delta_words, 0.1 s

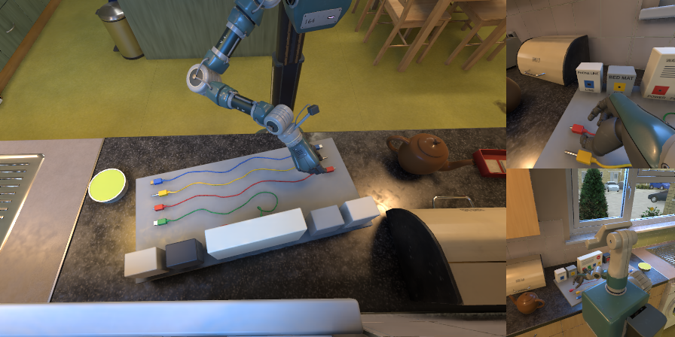R 217 701 375, 64 76 10, 17 0 -99, 18, tips 15 24 125, 15 69 125, 7 44 74, -10 40 66, -21 39 59. Base. Camera 769, -2 89 46, 100 3 0

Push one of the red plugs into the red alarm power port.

R right 5 down 6 away 4 ccw 4 open 1t500500500i500500500m500500500r500500500l500501499 B500500500
